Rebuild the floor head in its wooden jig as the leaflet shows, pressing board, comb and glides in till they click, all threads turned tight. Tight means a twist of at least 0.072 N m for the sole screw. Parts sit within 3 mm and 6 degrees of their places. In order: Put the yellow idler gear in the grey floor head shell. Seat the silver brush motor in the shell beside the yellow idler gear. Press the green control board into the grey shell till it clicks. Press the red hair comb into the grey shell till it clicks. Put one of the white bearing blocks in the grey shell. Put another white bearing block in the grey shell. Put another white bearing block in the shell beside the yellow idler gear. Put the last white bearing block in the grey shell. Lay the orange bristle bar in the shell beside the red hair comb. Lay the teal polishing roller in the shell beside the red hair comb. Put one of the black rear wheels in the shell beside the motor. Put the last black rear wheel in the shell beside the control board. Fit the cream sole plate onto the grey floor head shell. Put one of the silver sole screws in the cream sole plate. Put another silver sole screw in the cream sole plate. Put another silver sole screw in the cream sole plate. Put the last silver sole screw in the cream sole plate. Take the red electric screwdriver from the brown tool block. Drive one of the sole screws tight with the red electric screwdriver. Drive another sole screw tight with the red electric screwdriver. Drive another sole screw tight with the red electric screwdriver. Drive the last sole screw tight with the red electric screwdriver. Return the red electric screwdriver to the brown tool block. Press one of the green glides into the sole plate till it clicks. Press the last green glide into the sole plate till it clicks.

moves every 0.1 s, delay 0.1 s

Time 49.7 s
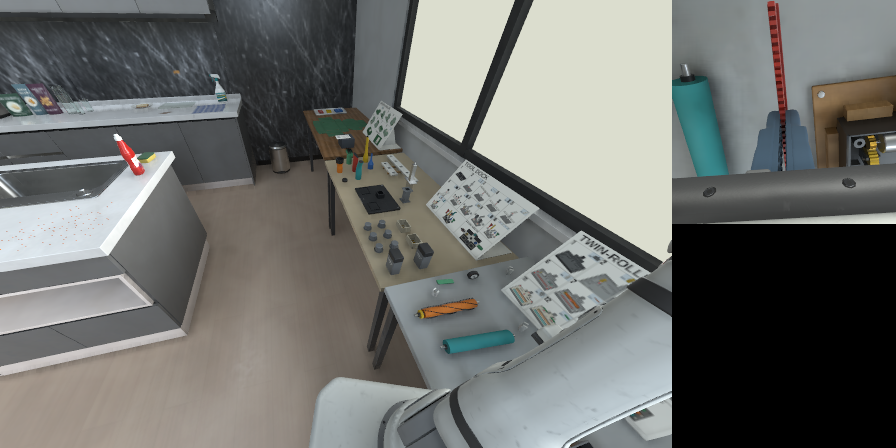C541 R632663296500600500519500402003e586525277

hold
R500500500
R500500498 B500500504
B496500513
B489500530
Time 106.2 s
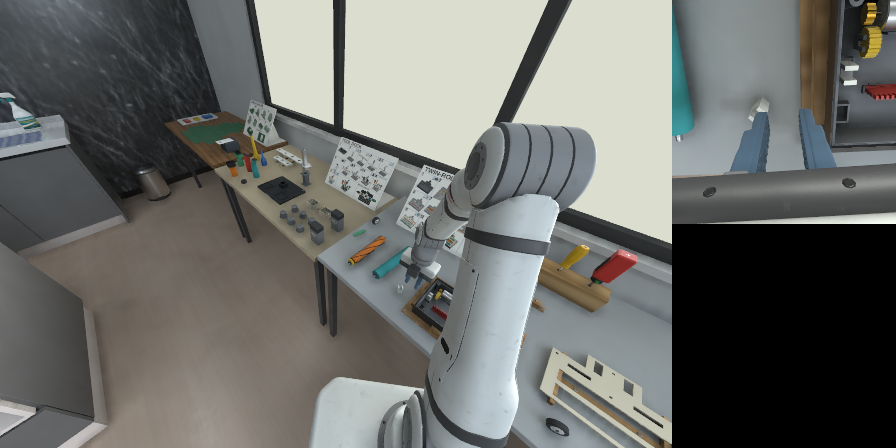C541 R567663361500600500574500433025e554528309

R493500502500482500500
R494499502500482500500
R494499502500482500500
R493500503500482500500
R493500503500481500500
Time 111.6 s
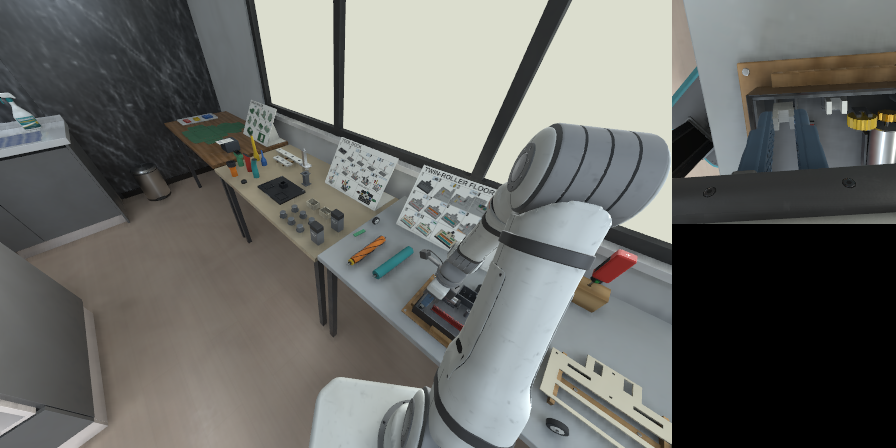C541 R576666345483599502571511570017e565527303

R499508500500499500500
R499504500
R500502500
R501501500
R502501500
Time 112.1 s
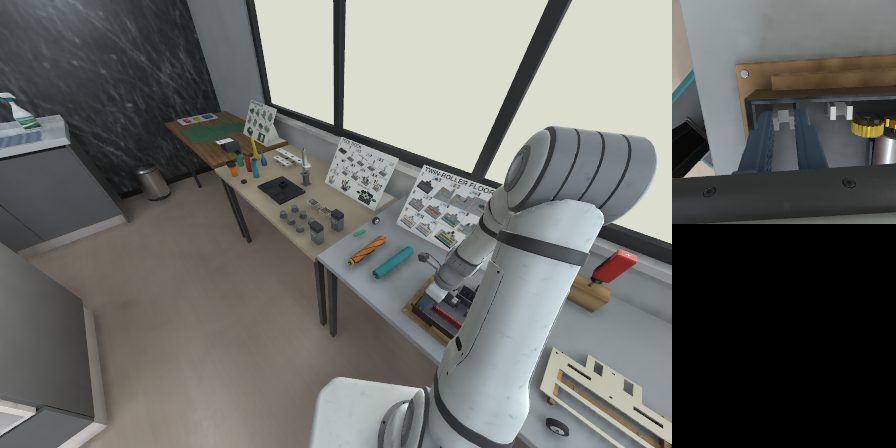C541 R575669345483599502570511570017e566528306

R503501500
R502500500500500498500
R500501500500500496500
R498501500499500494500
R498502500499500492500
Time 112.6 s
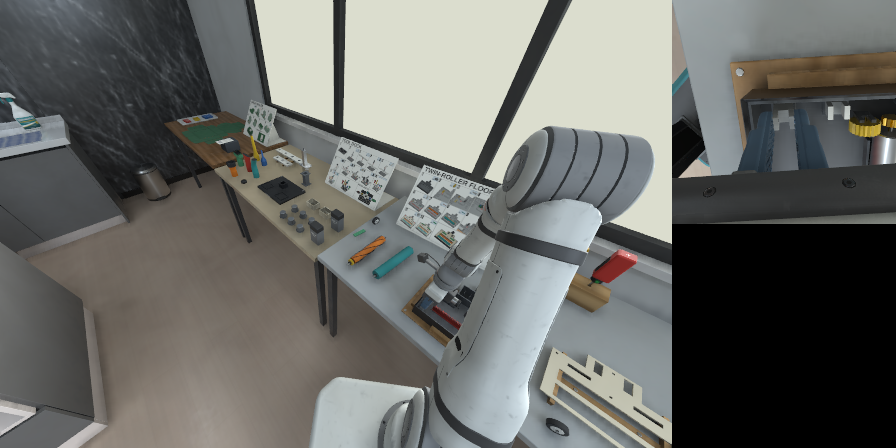C541 R576670345487599502571508570017e565528306

R498502500499500492500
R497502500499500493500
R498504500499500495500
R498506500499500497500
hold
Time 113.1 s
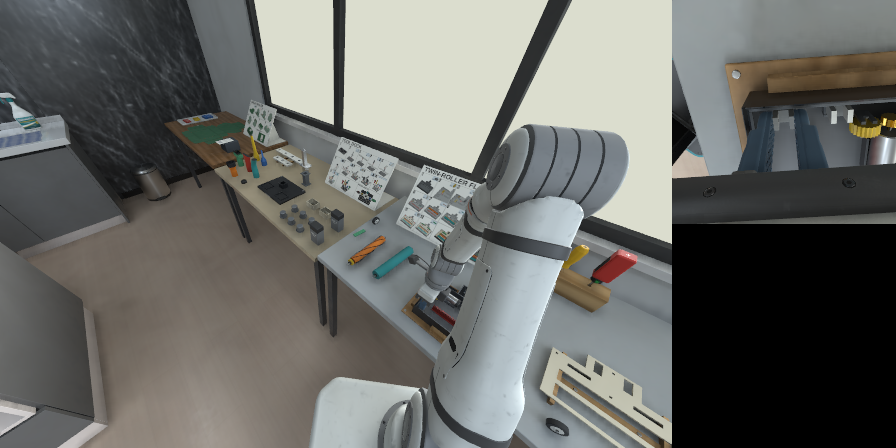C541 R575671345499600500571501570017e561528307

hold
hold
R499500500500500500510
R499500500500500500505
hold
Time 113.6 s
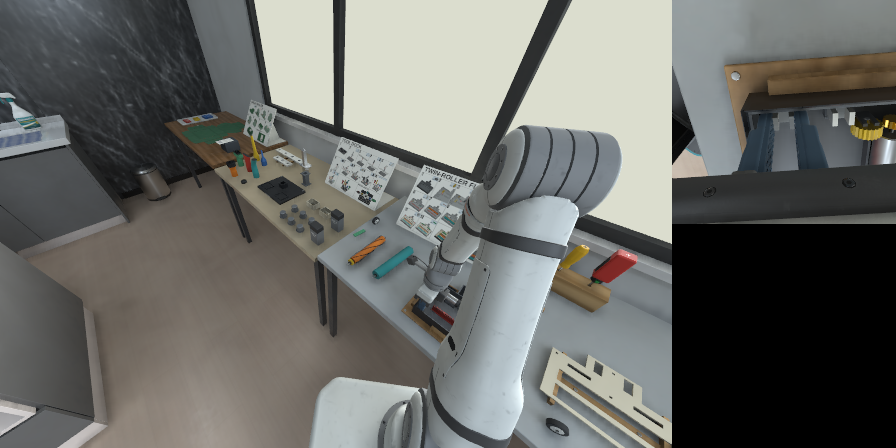C541 R575672345500600500572500570017e560528308

hold
hold
hold
R500498500
R501487500
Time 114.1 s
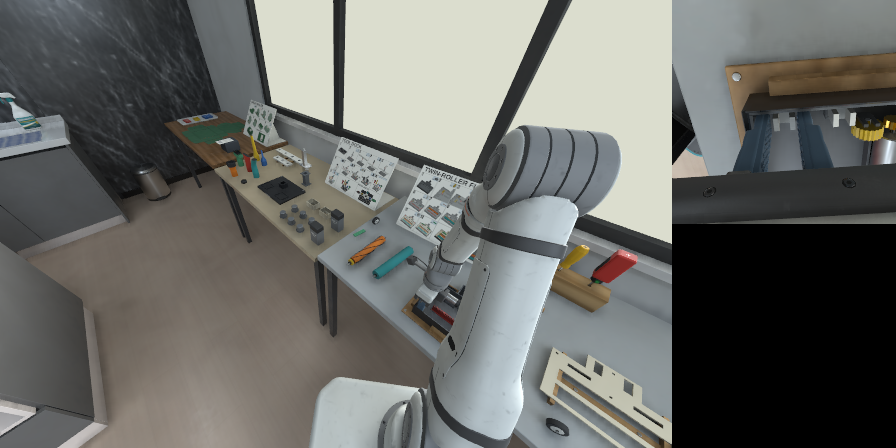C541 R574672345500600500572501570022e560528308

R500475503500498500500
R496473513500492500500
R492478524500486500505
R490488531500483500500
R489495533500482500504
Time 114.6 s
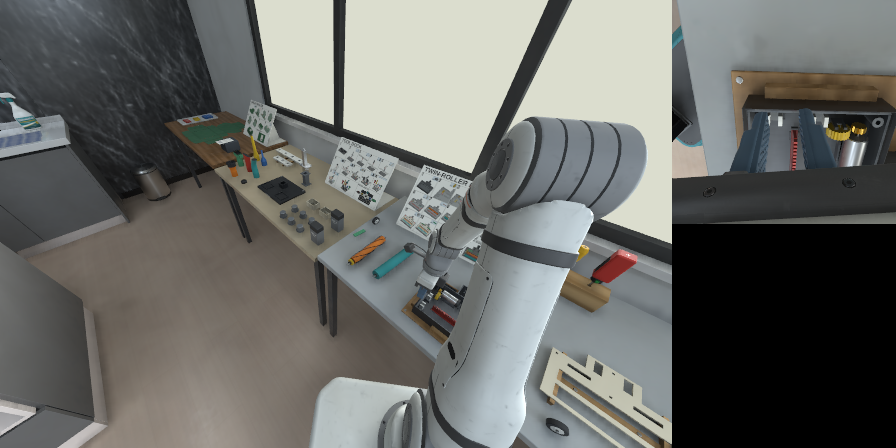C541 R573661352500600500561500579027e557525302

R489499533500481500500
R489499534500481500503
R489499533500482500500
R489499533501482500503
R489499533501481500500
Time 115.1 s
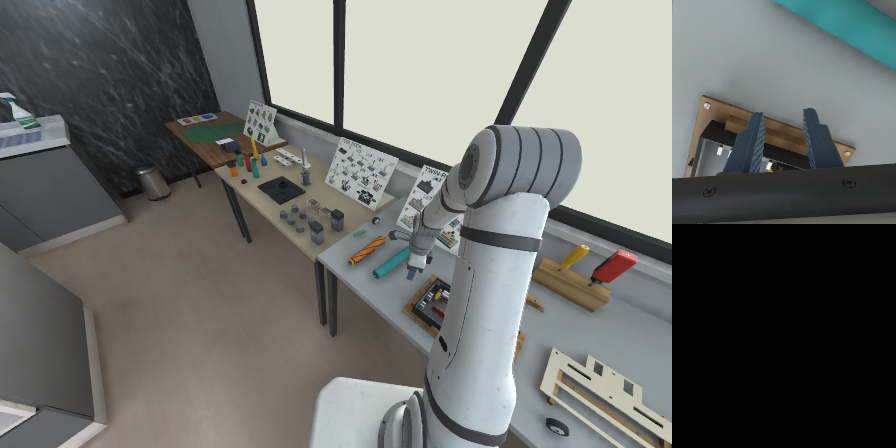C541 R567660370500600499531501595035e554529311

R490499533500481500503
R490499533500481500500
R489499533501481500500
R489499533501482501500
R489499533500482501505
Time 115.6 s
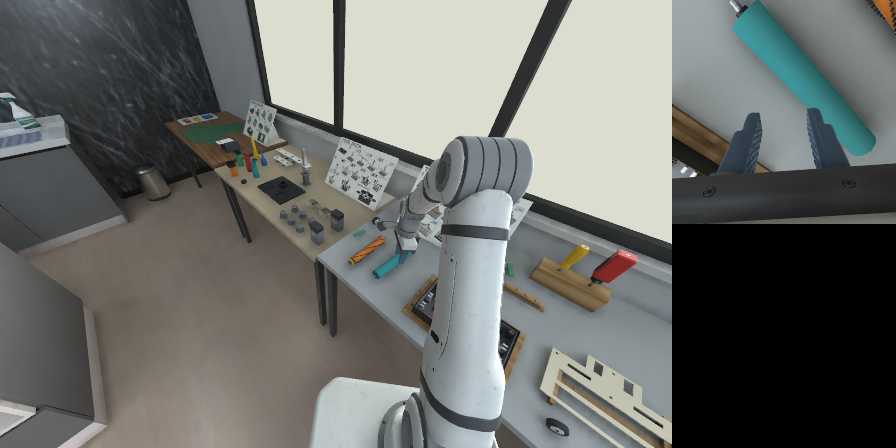C541 R561660388500600500495500600038e551535320

R489499533500481500500
R489499533501481500503
R489499533501482500500
R489499533500482500503
R489499533500481500500
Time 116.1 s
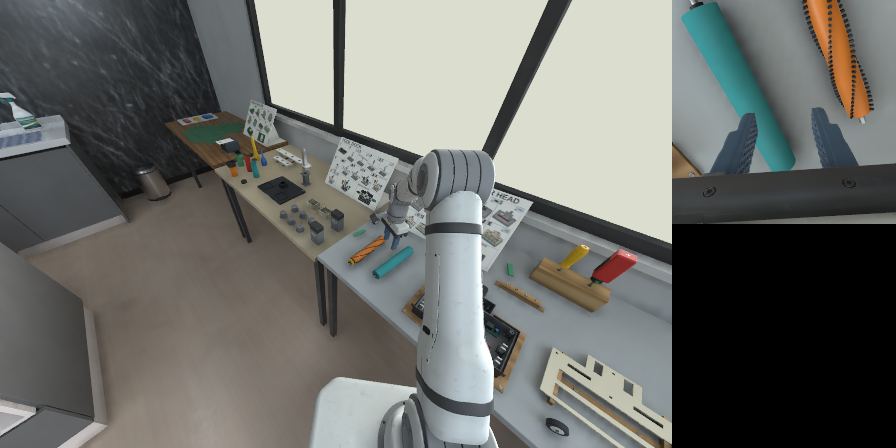C541 R555659406500600500462500592049e548544330

R490499532501482500500
R491499529501484500500
R491499525500486500503
R494500520500489500500
R496500514501492500500
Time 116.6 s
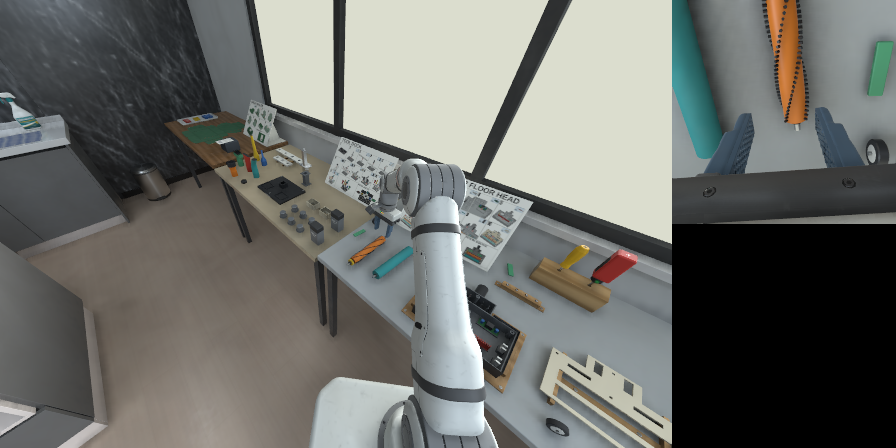C541 R550659421500600499436501577052e546554339

R498499507
hold
R500500500500500500500
hold
hold
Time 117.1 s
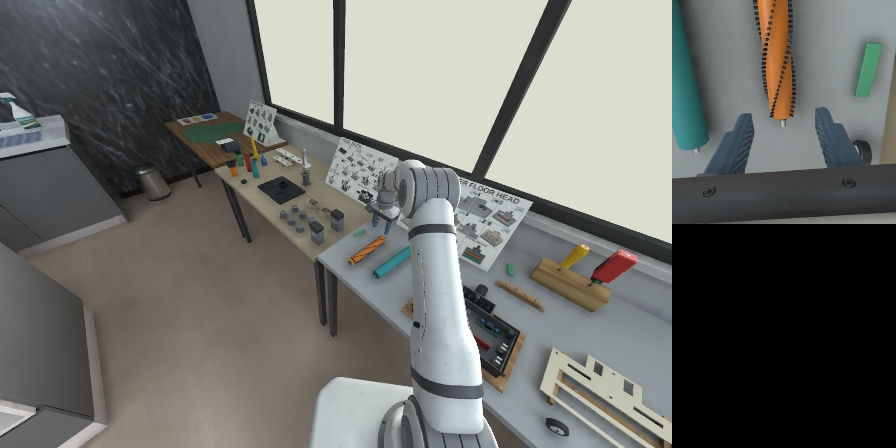C541 R550659424500600500432500573052e545557341

hold
R494506493
R488513487
R482519481
R481522479500501500500
R485524482
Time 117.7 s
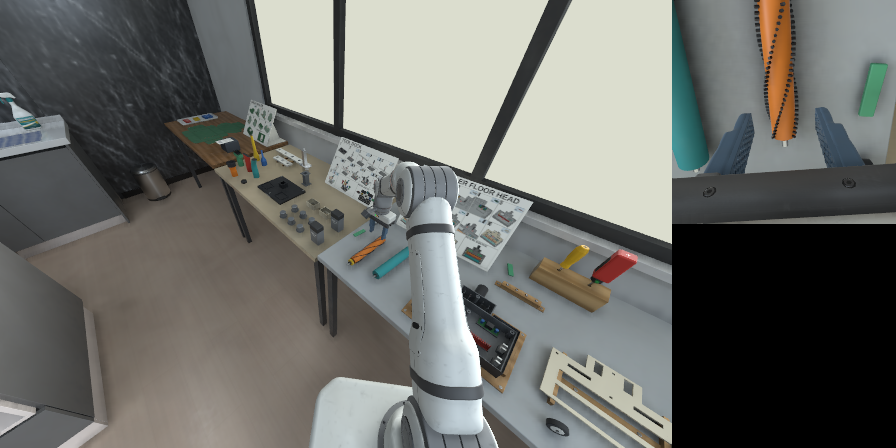C541 R545664419500600500432500573052e543556340

R490523488
R495519494
R498513498
R500506500
hold
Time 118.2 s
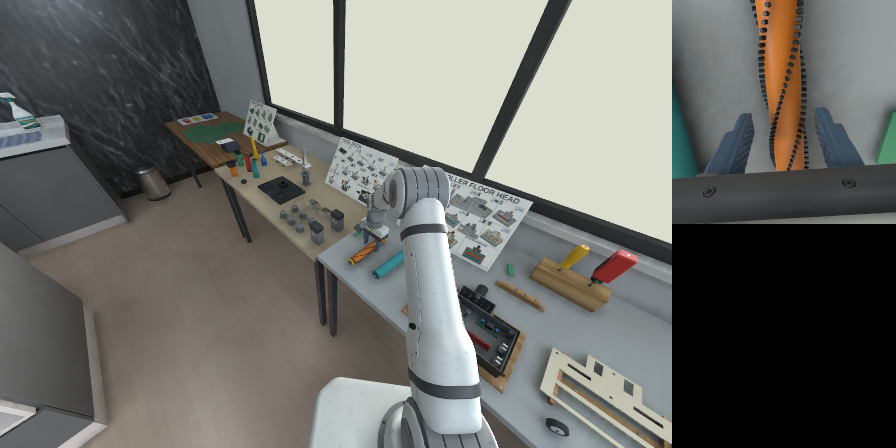C541 R540675414500600500433500574052e540557341

hold
R500500500500501500495
hold
hold
R500499500500500500495
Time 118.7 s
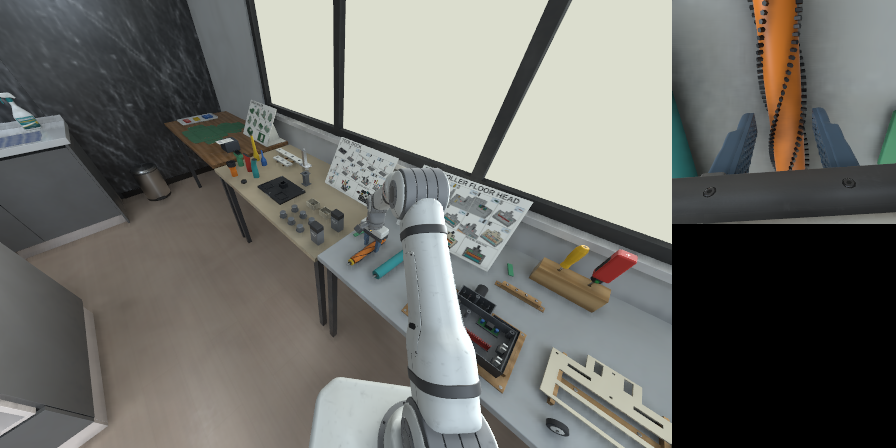C541 R540675414500600500433500574047e540558341

hold
R500500500500500500495
R500500500
R500500500500500500495
hold
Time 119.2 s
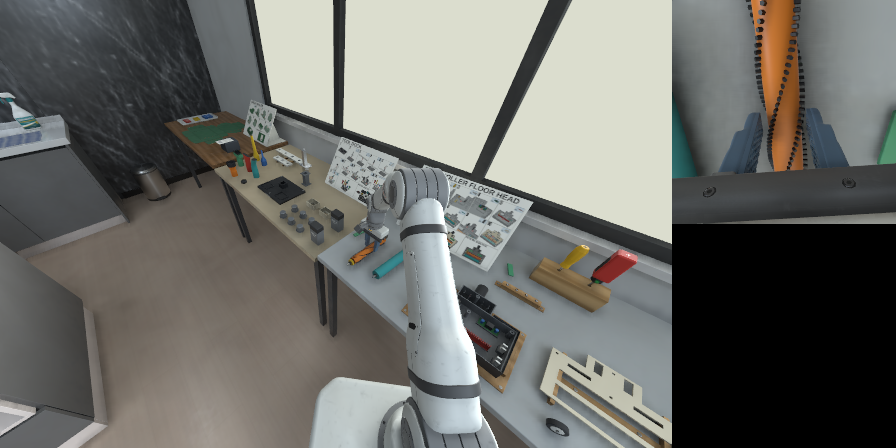C541 R540675414500600500433500574036e540558341

R500499500500500500495
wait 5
R500499499
hold
hold
hold
R502486498
R505473494500503501500
R513467483499509501500
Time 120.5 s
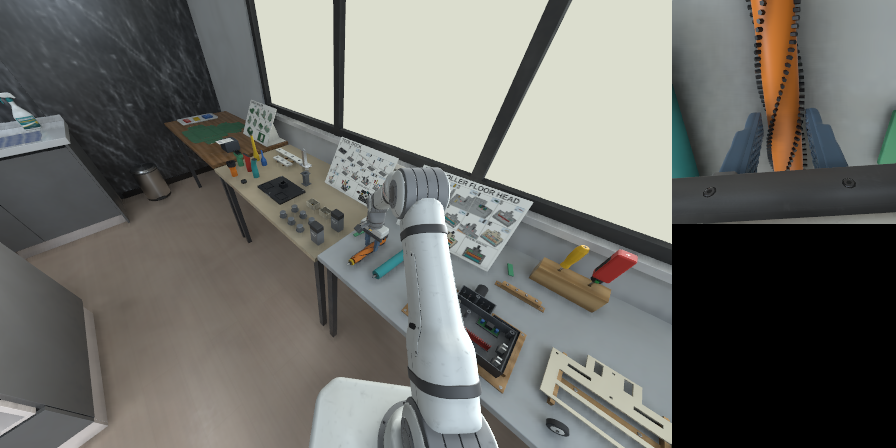C541 R540673413500600500433500574036e541556340

R521472473498514501500
R526480467498516501500
R528487465497518501500
R529491464496519501500
R529492464497519501500
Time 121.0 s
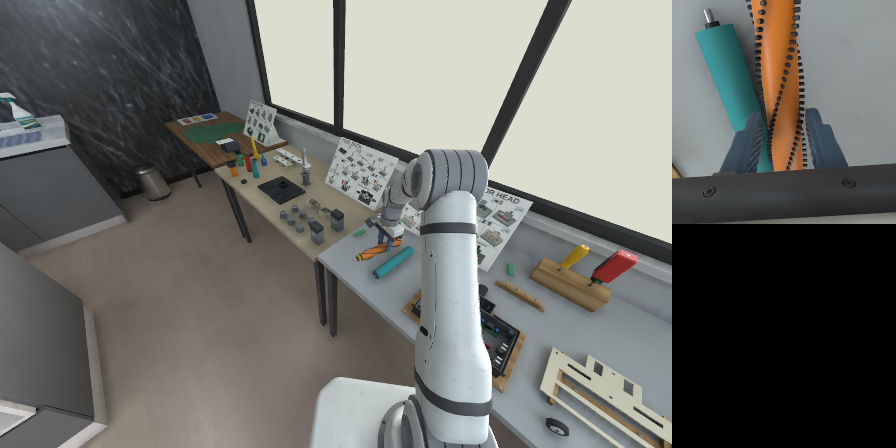C541 R551661400498600498454501589036e547543329

R529492464497518501500
R528492465497518501500
R528492465496518501500
R529492464496518500500
R529492464496518500500
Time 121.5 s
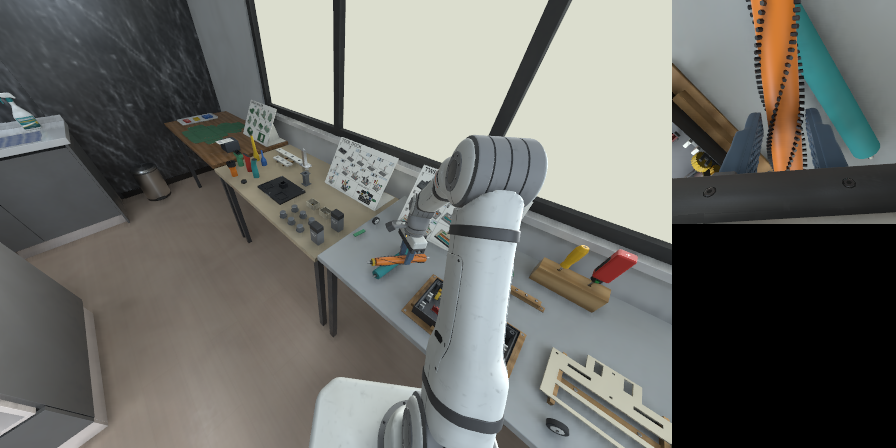C541 R566657381494600494486506599036e555534318

R528492465496518500500
R528492465496518500500
R528492465496518500500
R528492464496518499500
R529492465495518499500
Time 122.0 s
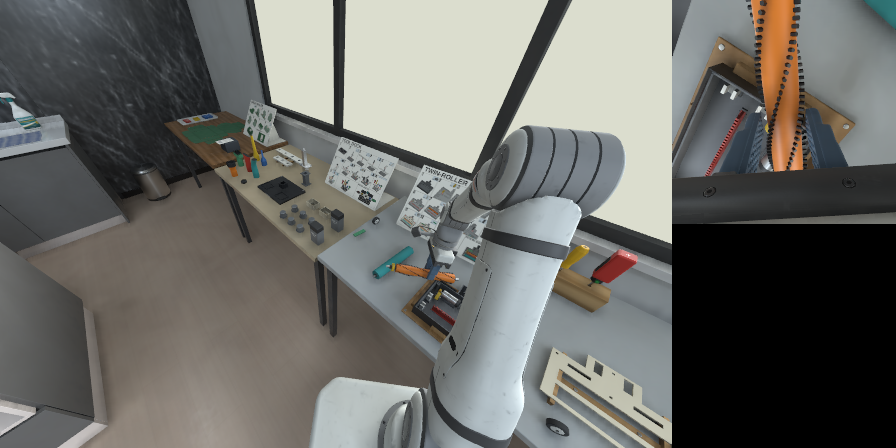C541 R582653362491599490520512597036e562528307

R528492465495518499500
R529492465496518499500
R528492464496518499500
R528493465495518499500
R528501466495518499500
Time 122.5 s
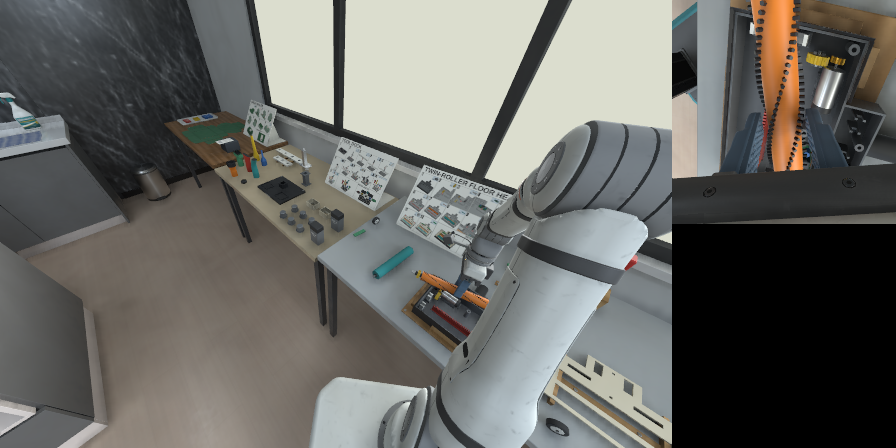C541 R597648343488598486551518584036e567524296

R527510468495517498500
R518524477496511499500
R508533489498505499500
R503531497
R501521500
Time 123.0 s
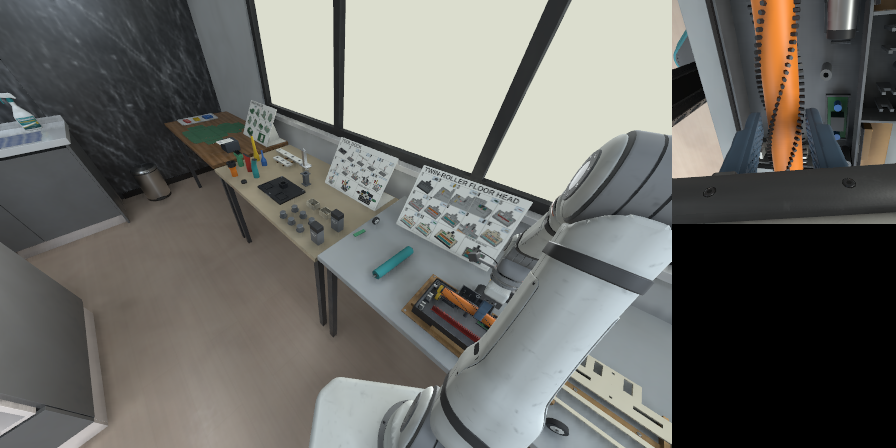C541 R607657329485597482570523567036e576527296

R500510500
R500504500
hold
hold
hold
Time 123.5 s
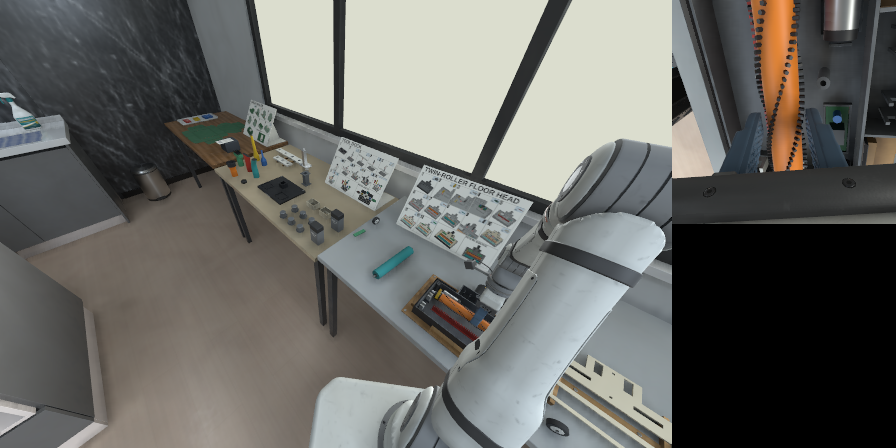C541 R608663329486597482570522567036e579530299

R499504500
R499509499
R499510499
R500507500
R500504500499500500500
R499503501
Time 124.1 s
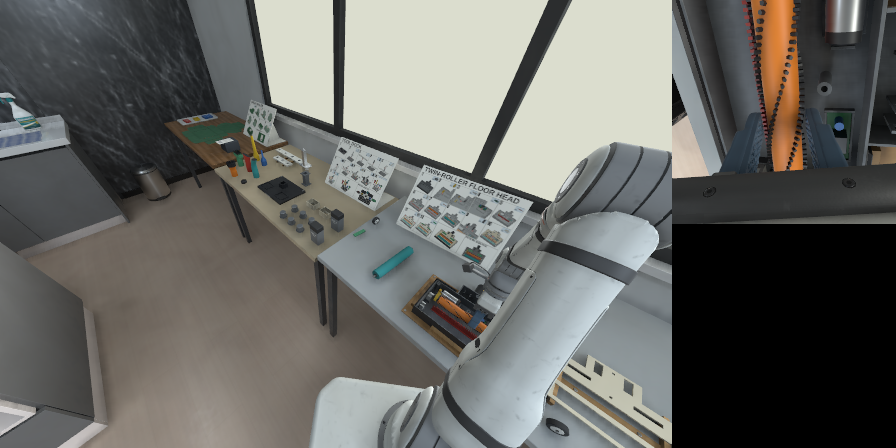C541 R608667329486597482570523567036e581531301

R498502502
R497501502
R498501502501500500500
R499502501502500501500
R500503500502500502500
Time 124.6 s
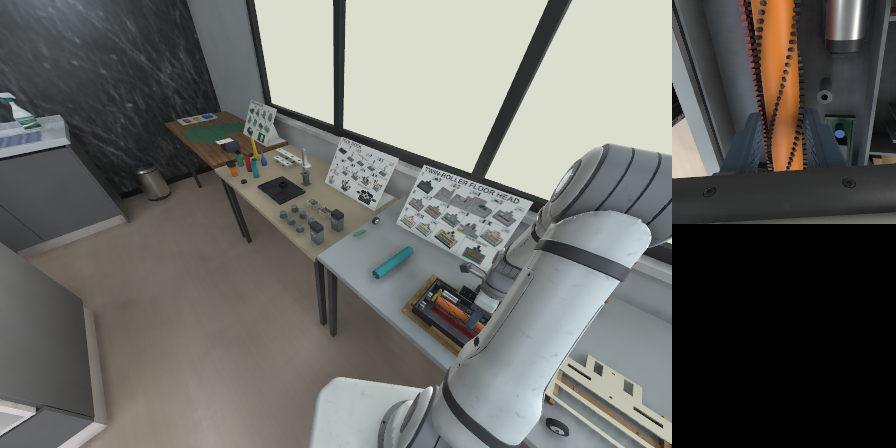C541 R607668329486597482570523567036e581532303

R501503499
R501505499501500501500
R501507499
hold
R500501500
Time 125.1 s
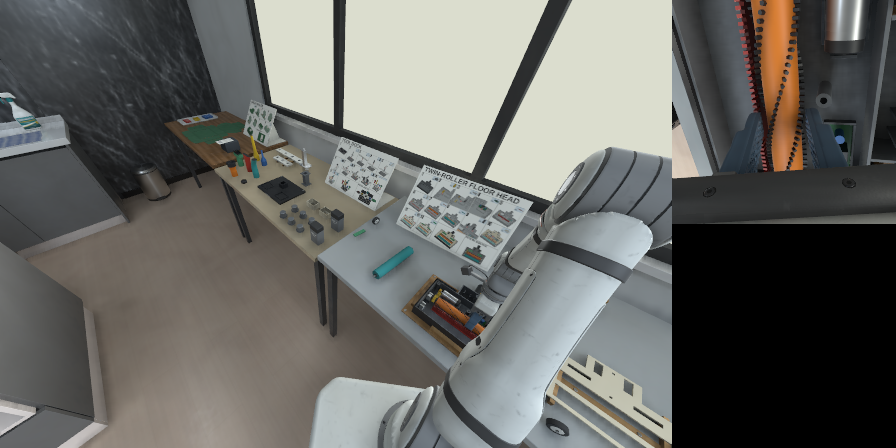C541 R607671329484597484570523568036e583534303

hold
hold
R500500500500500500510
R500500500500500500504
hold
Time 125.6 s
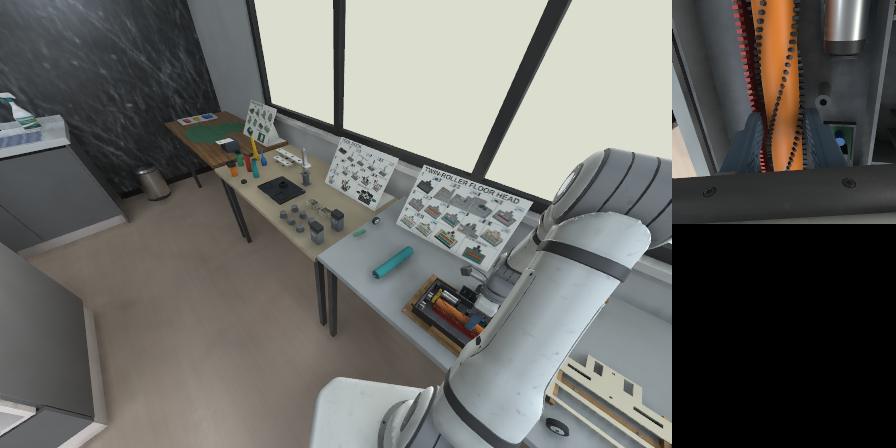C541 R607671329484597484570523568036e583534303

hold
R500497500
R500486500
R499475502501499500500
R495468511502494500500
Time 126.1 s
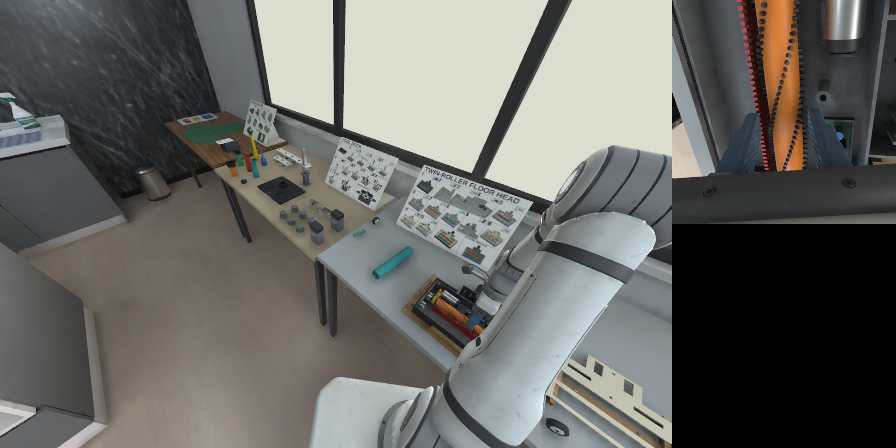C541 R607667329484597484570522568040e582533302

R491468522503488501503
R488478529504484501500
R487491532504483501500
R486498533504482501500
R486500534504482501500
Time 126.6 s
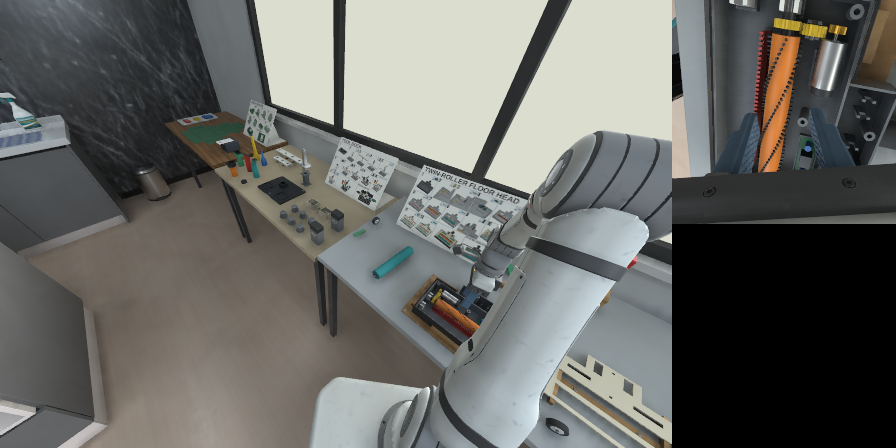C541 R602656343487598487550518584043e573528300

R486500533505482500500
R487500533505482500503
R487500533504482500500
R486500533504482500500
R486500533504482500500
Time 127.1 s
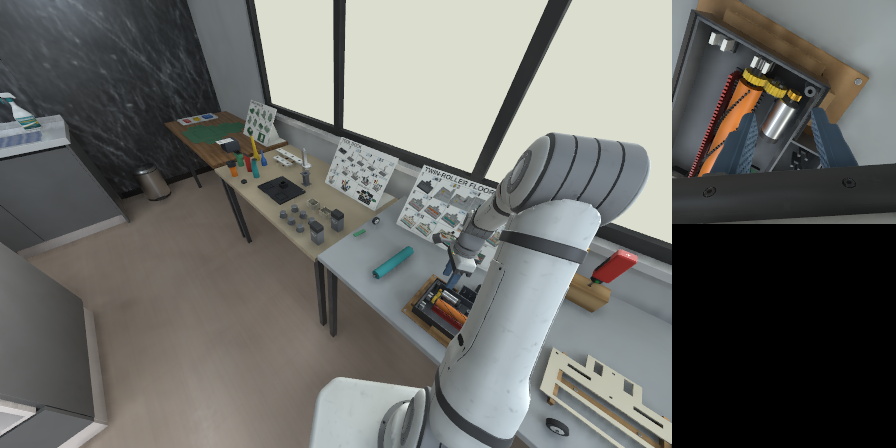C541 R594656360490599490519512597046e569531308

R486500533504482500500
R487500533504482500500
R486500533504482499503
R486499533504482499500
R486499533503482499504
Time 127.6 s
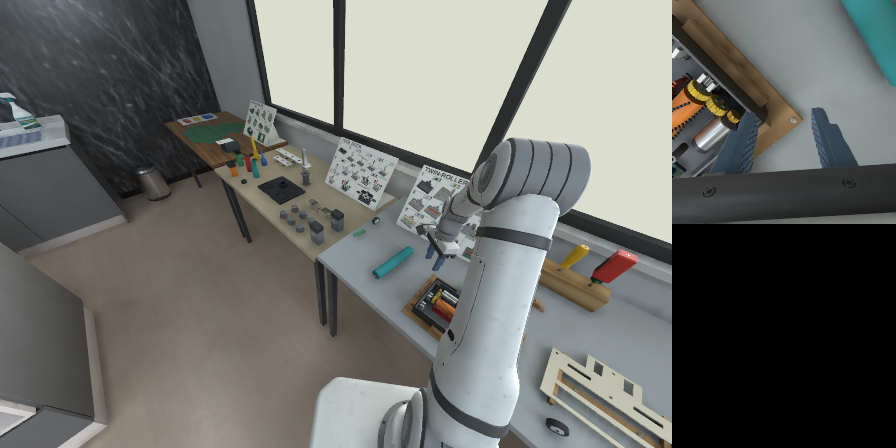C541 R587656378494600494485505599048e565535316

R487500533503482499500
R487500533503482499500
R486500533503482499500
R486500532503482499500
R487501530503484499500
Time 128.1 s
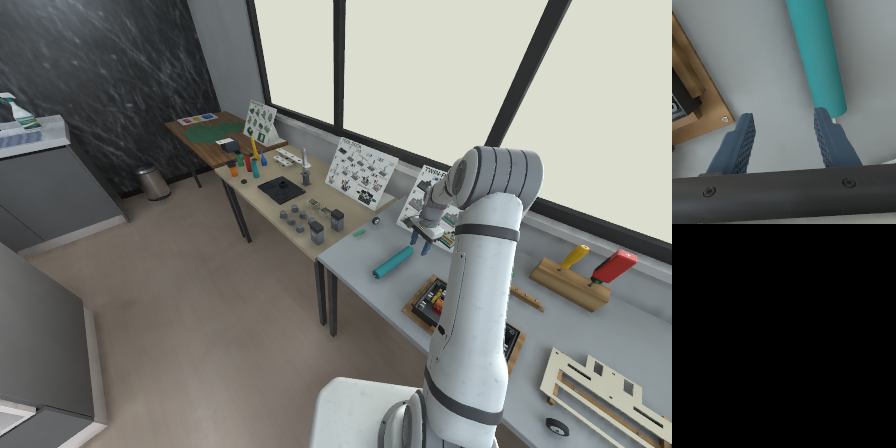C541 R580656396497600497453501588050e561541325

R490501526502486499500
R493503519502490499500
R495504512501493499500
R497503506
R499501502501499500500
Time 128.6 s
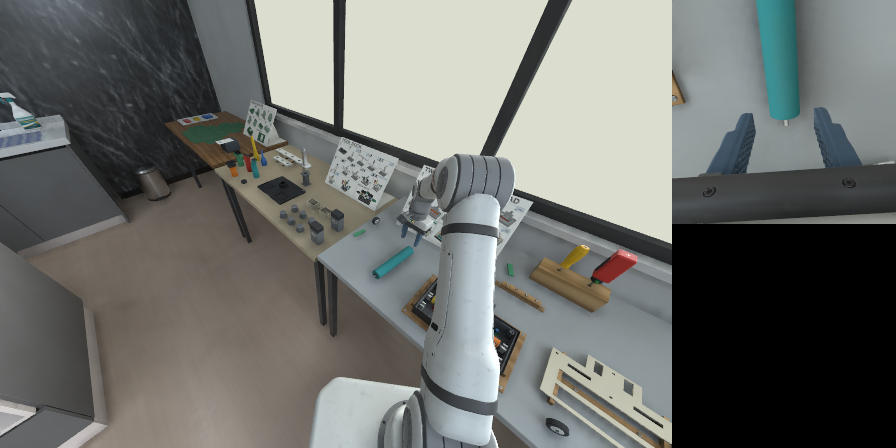C541 R575658407500600499436500577050e558547331

R500500500
R500499499500500500500
R500500500
hold
hold
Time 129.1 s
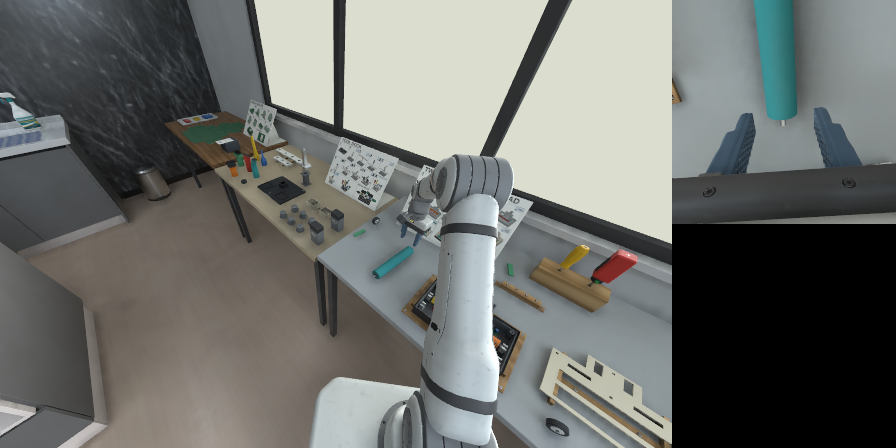C541 R575658407500600500436500577050e558547332

hold
R492506492
R483512484
R475518478500501500500
R472522475500502500500
R475524477
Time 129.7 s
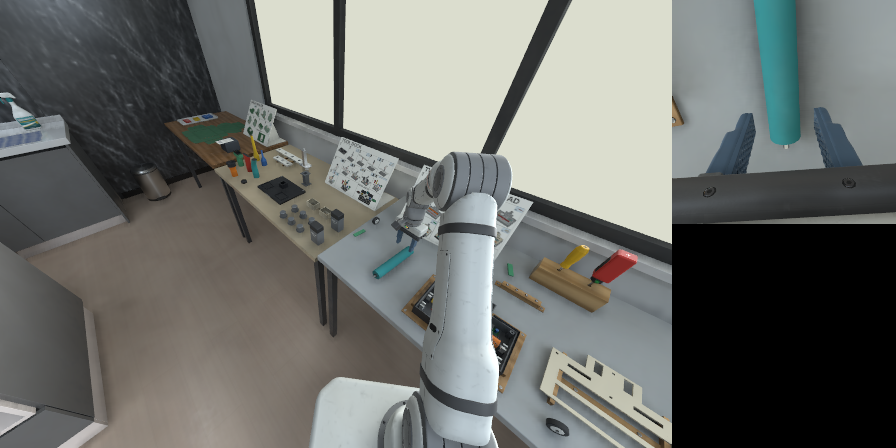C541 R569663402500600500437500577050e555545330

R482522483
R491519491
R497515497
R499508499
R500503500
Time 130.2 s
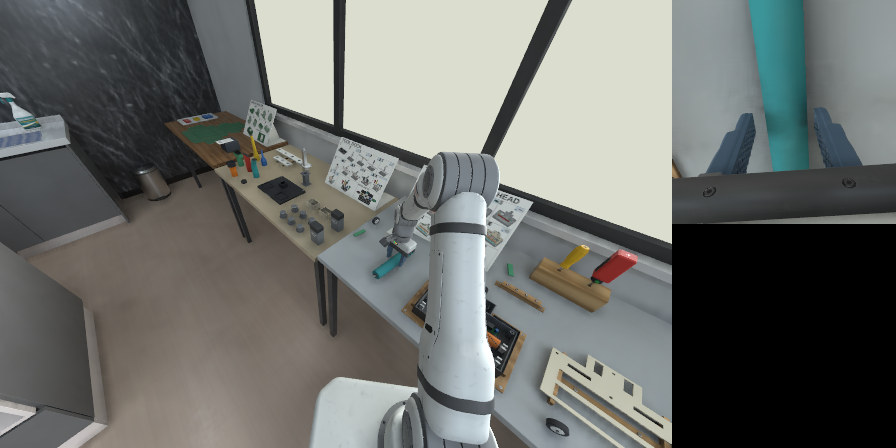C541 R561674394500600500437500578050e552546332

R500500500
hold
R500499500500500500495
hold
hold
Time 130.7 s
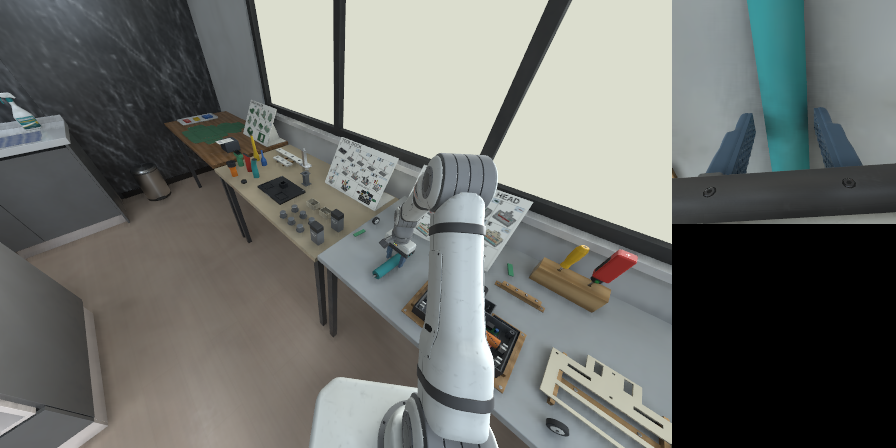C541 R561675394500600500437500578047e552547332

R500500500500500500495
hold
R500500499500500500495
hold
R500500500500500500495
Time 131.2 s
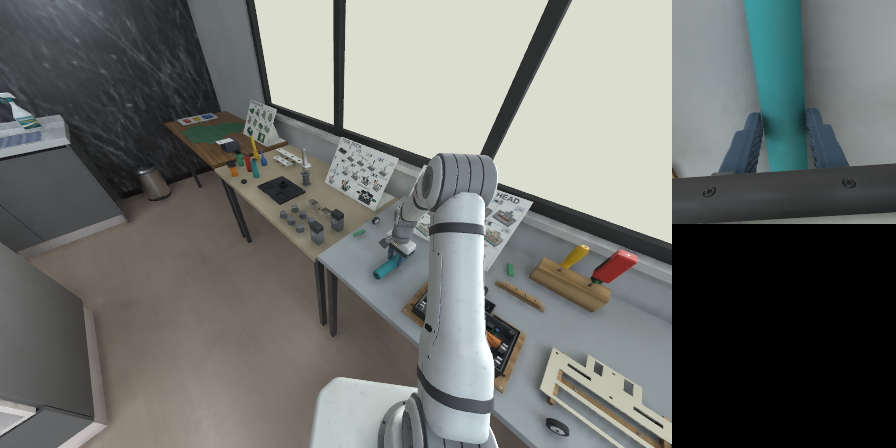C541 R561675394500600500437500578037e552546332

hold
R500500500500500500495
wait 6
R500487500
R501472498500501500500
R504463491500505500500
R508465483500510500500
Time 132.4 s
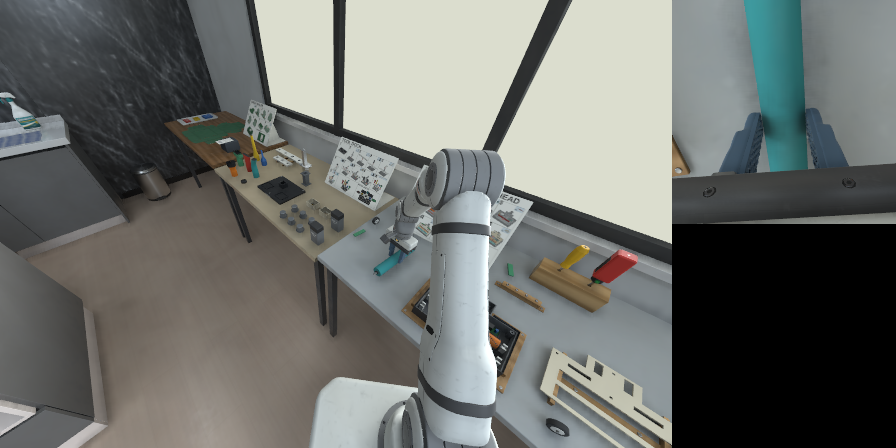C541 R561667393500600500439500579036e552543329

R512477475499515500500
R515489470499518500500
R516496469499519500500
R516497468499519500500
R515497468499519500500
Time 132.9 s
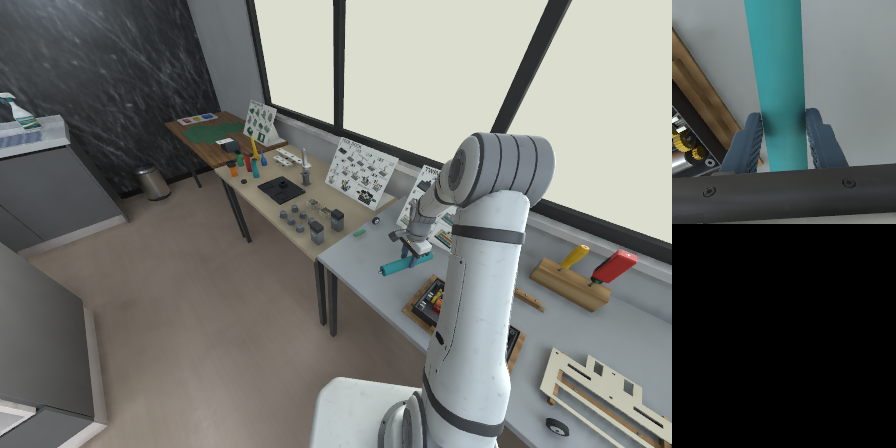C541 R568659379499600499465501594036e554533317

R515497468499519500500
R515497468498519500500
R516497469498519500500
R516497469499519500500
R516498468499519500500
